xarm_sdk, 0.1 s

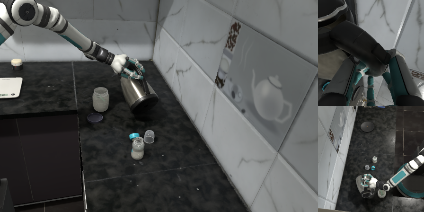R 385 -715 242, -22 -89 -39, -76 -9 64, 36, tips 0 -8 138, 26 -13 145, 12 16 151, -30 39 148, -9 -3 146. Camera -779 -377 854, 78 -31 -55, -29 -95 12
arm.set_servo_cartesian([385.2, -715.1, 241.6, 121.3, -41.6, -35.9])
arm.set_gripper_position(193)
arm.move_thumb(0.0, -7.6, 138.4)
arm.move_index(26.4, -13.4, 144.6)
arm.move_middle(12.5, 16.5, 151.4)
arm.move_ring(-30.4, 39.3, 147.6)
arm.move_little(-9.5, -3.2, 146.3)

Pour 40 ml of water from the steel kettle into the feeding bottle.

arm.set_servo_cartesian([385.9, -714.7, 243.8, 121.0, -41.5, -35.8])
arm.set_gripper_position(113)
arm.move_thumb(0.0, 3.4, 128.8)
arm.move_index(25.6, -14.0, 144.5)
arm.move_middle(9.8, 13.0, 149.7)
arm.move_ring(-30.6, 39.3, 147.3)
arm.move_little(2.1, -0.1, 139.8)
